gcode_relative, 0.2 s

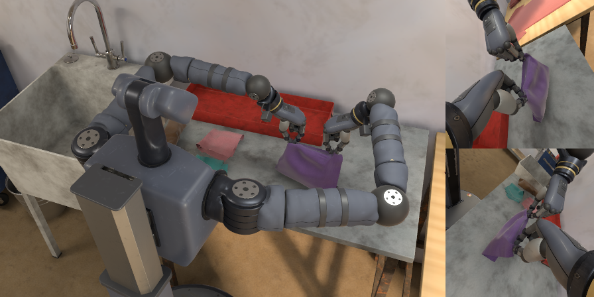R 486 -315 168, 0 -1 -100, -10 100 -1, 0, tips 17 40 123, 21 54 125, 7 45 63, -10 43 56, -22 42 51. L 475 -183 165, -1 0 -100, -47 88 0, 0, tips 16 -41 122, 16 -55 124, 7 -45 63, -10 -43 56, -22 -42 51. Base. Camera -539 -555 1141, 62 38 -68, 48 -88 -6

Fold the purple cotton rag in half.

G4 P0
